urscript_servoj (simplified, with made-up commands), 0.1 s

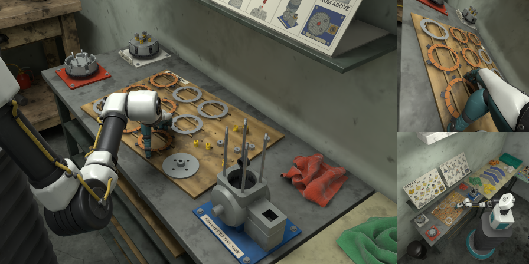R joints -6 25 107 23 -62 4, 423 -335 21, 1 0 -100, 100 7 1, 96, tips 15 -18 120, 21 110 122, 4 115 122, -12 111 120, -27 105 101. Torso joints 449. Base. Camera -449 -635 759, 78 15 -61, 19 -98 0
servoj([-0.1048, 0.4315, 1.8725, 0.3968, -1.0834, 0.0633])
rq_move(0)
set_thumb([0.015, -0.018, 0.120])
set_index([0.021, 0.110, 0.122])
set_middle([0.004, 0.115, 0.122])
set_ring([-0.012, 0.111, 0.120])
set_little([-0.027, 0.105, 0.101])
set_torso([0.449])
set_base([0.000, 0.000, 0.0000])

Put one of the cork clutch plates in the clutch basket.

servoj([-0.1032, 0.4302, 1.8685, 0.3981, -1.0898, 0.0617])
rq_move(5)
set_thumb([0.015, -0.003, 0.123])
set_index([0.021, 0.101, 0.124])
set_middle([0.004, 0.105, 0.124])
set_ring([-0.013, 0.111, 0.120])
set_little([-0.028, 0.109, 0.099])
